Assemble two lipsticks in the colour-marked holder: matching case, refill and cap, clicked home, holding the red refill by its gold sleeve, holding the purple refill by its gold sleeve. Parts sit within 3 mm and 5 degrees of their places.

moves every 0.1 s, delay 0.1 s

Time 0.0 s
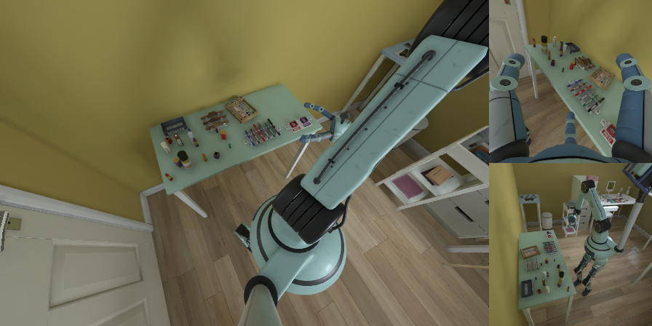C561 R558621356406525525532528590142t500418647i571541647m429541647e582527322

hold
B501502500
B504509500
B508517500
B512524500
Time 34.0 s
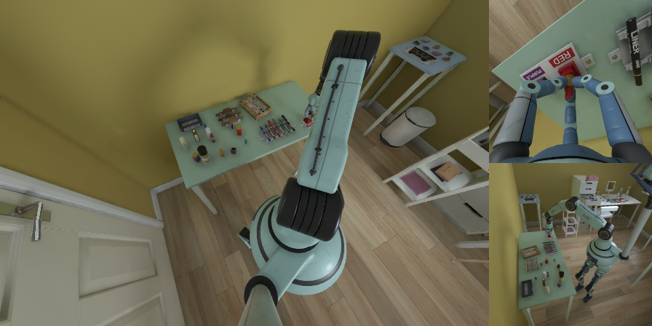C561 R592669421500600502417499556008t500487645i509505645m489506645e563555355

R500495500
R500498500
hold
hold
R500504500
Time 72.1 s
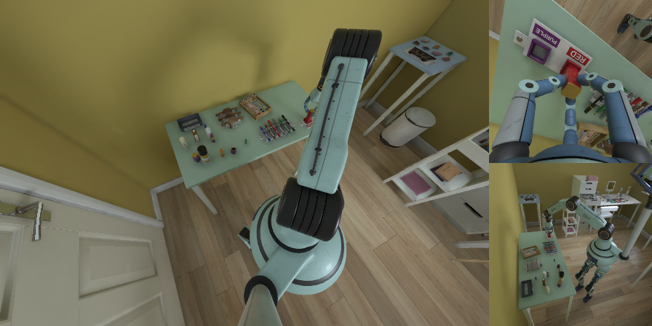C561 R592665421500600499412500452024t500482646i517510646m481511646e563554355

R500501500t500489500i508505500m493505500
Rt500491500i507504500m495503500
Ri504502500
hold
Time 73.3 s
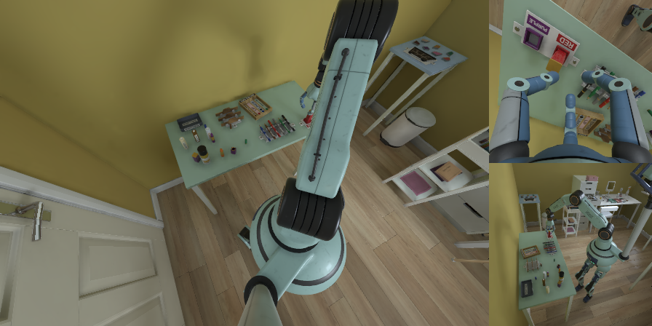C561 R576653413504599512408508461042t500471646i525514646m475515646e552535346

R451500475508508501500
R451501475507509502500
R451500475505509503500
R450500475503508504500
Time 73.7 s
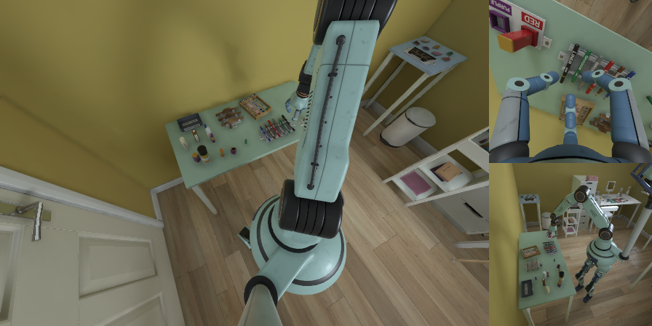C561 R555653402503598521404509474042t500471646i525514646m475515646e540524337

R451500476502508504500
R452500476500509505500
R452500477499509505500
R451501477498509505500
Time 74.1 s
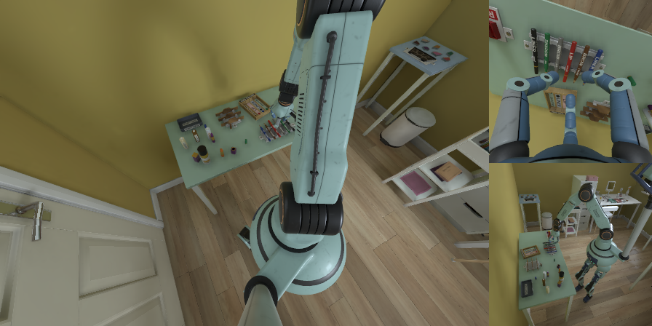C561 R536653393501598521401504485042t500471646i525514646m475515646e530519331

R451501476497509505500
R452500476496508505500
R452501477495508504500
R451503477494509503500
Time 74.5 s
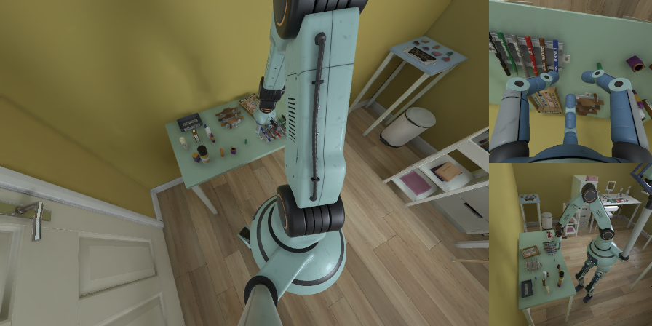C561 R515654382497599517400497499042t500471646i525514646m475515646e521517326

R452504478493508502500
R452507478492508501500
R453510479492507500500
R460515482493506499500
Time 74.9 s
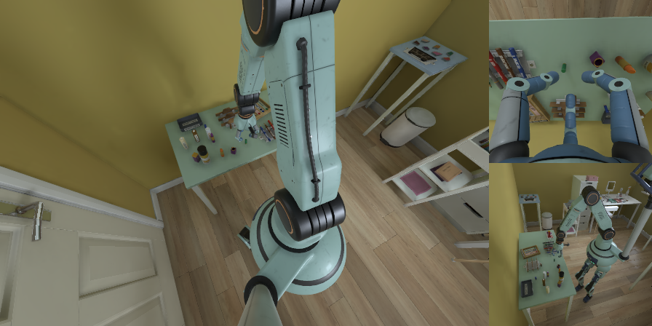C561 R492657371499600505401498512042t500471646i525514646m475515646e511519325

R470518486494504499500
R481520491496503499500
R491517496
R496513498
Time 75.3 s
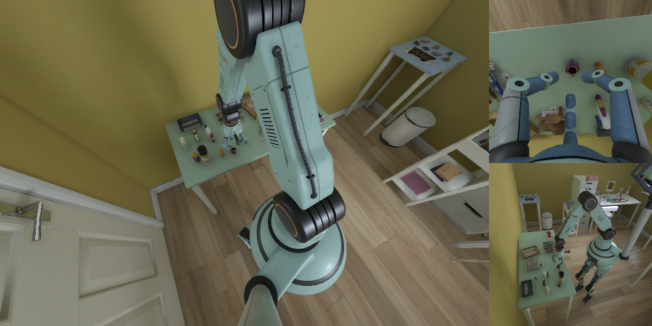C561 R485665367500600501401500516042t500471646i525514646m475515646e504525329

R499509500
R500505501
hold
hold
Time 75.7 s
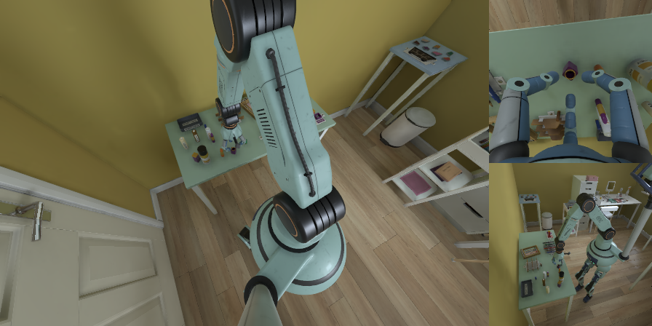C561 R485667367500600501401500516042t500471646i525514646m475515646e503527330

hold
R500509500499498500500
R499517500499497500500
R499519500
R500518500
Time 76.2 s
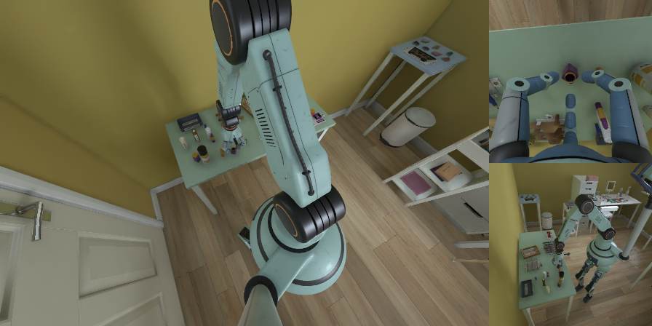C561 R484672367500600500401500513042t500471646i525514646m475515646e501531334

R500514499
R500509500
R500504500
R500502500
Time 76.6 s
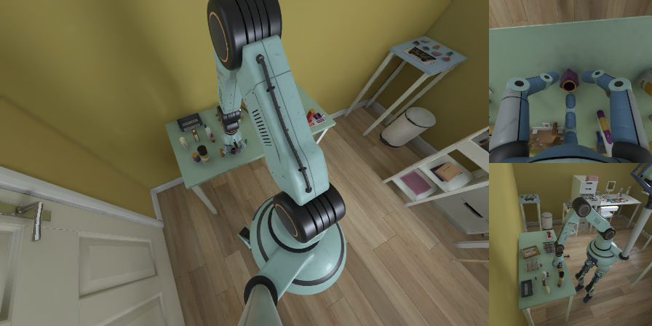C561 R484677367500600500401500513042t500471646i525514646m475515646e500534336

hold
R500500500
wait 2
Rt500503500i497498500m504498500
hold
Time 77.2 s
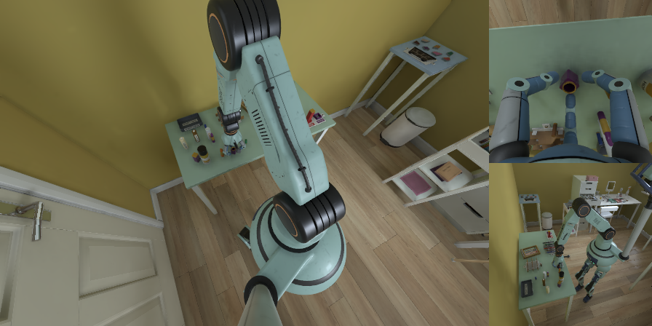C561 R484677367500600500401500513042t500471646i525514646m475515646e500534336

Rt500503500i497498500m504498500
Rt500503500i496498500m504498500
Rt500503500m504498500
Rt500503500i496498500m504498500
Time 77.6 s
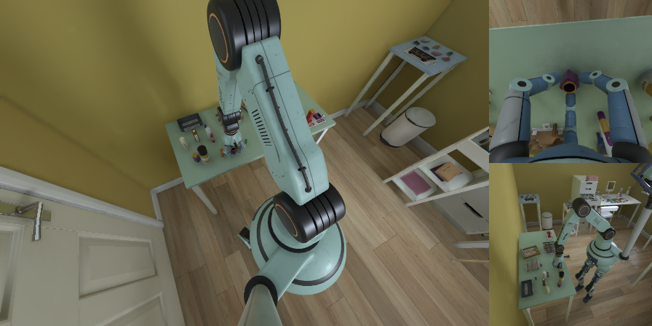C561 R484677367500600500401500513031t500476646i520511646m480512646e500534336

Rt500503500i496498500m504497500
Rt500503500m504497500
Rt500499501i500501500m500499500
Rt500504498i493496496m507496496
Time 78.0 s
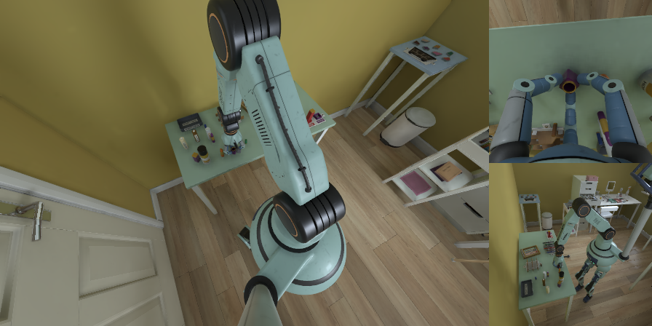C561 R484677367500600500401500513026t500478647i518510647m483510647e500534336

Rt500510495i486492492m514492492
Rt500515493i482489490m519490489
Ri483490491m518490490
Rt500513494
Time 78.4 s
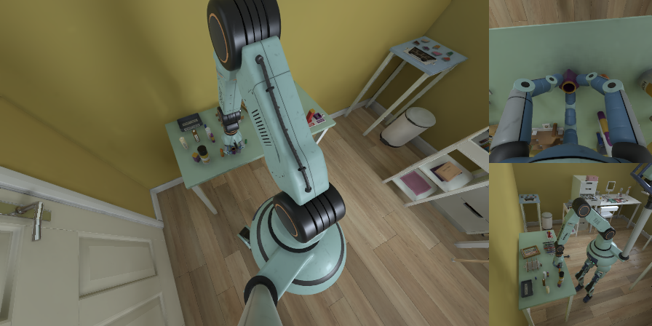C561 R484677367500600500401500513022t500479645i516509645m484509646e500534336

hold
hold
R500490500
R501478500
R504467501501499500500
